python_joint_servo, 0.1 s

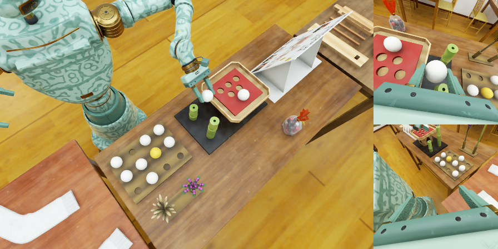R joints 61 51 0 140 -105 120 -34, 310 -180 329, 20 71 -68, 97 -25 2, 110. L joints 83 98 -77 126 68 -63 -105, 480 484 187, 74 20 -64, 26 -96 1, 49. Torso joints 318. Base. Camera 847 219 945, -35 16 -92, 43 90 0
right.servo_j([1.062, 0.883, 0.001, 2.435, -1.825, 2.100, -0.589])
right.gripper.move(0.110)
left.servo_j([1.450, 1.704, -1.340, 2.195, 1.179, -1.108, -1.825])
left.gripper.move(0.049)
torso.move(0.318)
base.move(0.000, 0.000, 0.000)

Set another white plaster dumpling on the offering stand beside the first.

right.servo_j([1.065, 0.883, 0.000, 2.435, -1.825, 2.101, -0.588])
left.servo_j([1.491, 1.798, -1.414, 2.094, 1.228, -0.934, -2.054])
left.gripper.move(0.046)
